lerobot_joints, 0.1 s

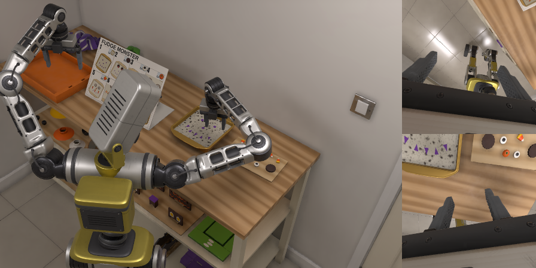R joints 141 70 -119 113 -75 100 -130, 377 -342 228, 11 -6 -99, -20 -98 4, 57. L joints 157 29 -128 66 140 -115 29, 396 240 454, 0 0 -100, 0 -100 0, 110. Torso joints 389. Base. Camera -1020 -341 1477, 73 3 -68, 8 -100 4
{"right_j1.pos": 141.3, "right_j2.pos": 70.5, "right_j3.pos": -119.2, "right_j4.pos": 113.0, "right_j5.pos": -74.6, "right_j6.pos": 99.6, "right_j7.pos": -129.5, "right_grip.pos": 52, "left_j1.pos": 156.8, "left_j2.pos": 28.6, "left_j3.pos": -127.9, "left_j4.pos": 65.6, "left_j5.pos": 140.0, "left_j6.pos": -115.3, "left_j7.pos": 28.9, "left_grip.pos": 100, "t1.pos": 389.3, "forward.pos": 0.0, "left.pos": 0.0, "turn_left.pos": 0.0}

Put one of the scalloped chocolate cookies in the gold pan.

{"right_j1.pos": 137.6, "right_j2.pos": 77.3, "right_j3.pos": -121.4, "right_j4.pos": 112.4, "right_j5.pos": -83.4, "right_j6.pos": 96.6, "right_j7.pos": -134.2, "right_grip.pos": 55, "left_j1.pos": 156.8, "left_j2.pos": 28.6, "left_j3.pos": -127.9, "left_j4.pos": 65.7, "left_j5.pos": 140.0, "left_j6.pos": -115.3, "left_j7.pos": 28.9, "left_grip.pos": 100, "t1.pos": 389.4, "forward.pos": 0.1, "left.pos": 0.1, "turn_left.pos": 0.0}
